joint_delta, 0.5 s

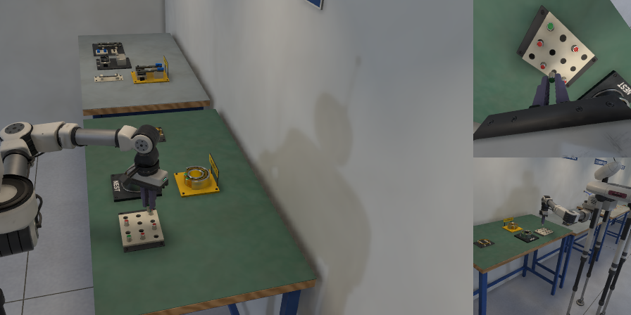R joints -95 93 81 122 83 96 103, 576 230 94, 0 0 -100, -77 64 0, 12. Torso joints 651. Base. Camera 445 -876 955, 29 80 -53, 95 -30 6

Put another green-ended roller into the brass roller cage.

R426494508370526509706496 B500500500
